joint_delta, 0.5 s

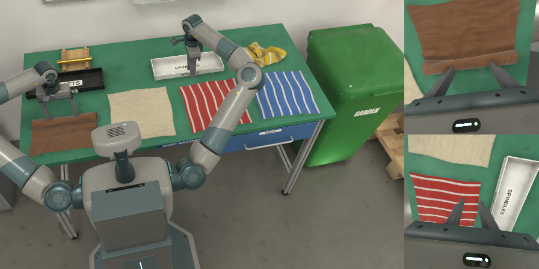R joints 141 44 -126 87 -56 95 -57, 588 -357 990, 0 0 -100, 100 1 0, 43. L joints 127 46 -107 112 -64 90 -118, 518 242 898, 0 0 -100, 1 100 0, 104. Torso joints 443. Base. Camera -653 -50 2195, 58 -18 -80, -23 -97 5

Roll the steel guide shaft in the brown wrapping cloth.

R500499500499500500500500 L505513505535504498523500
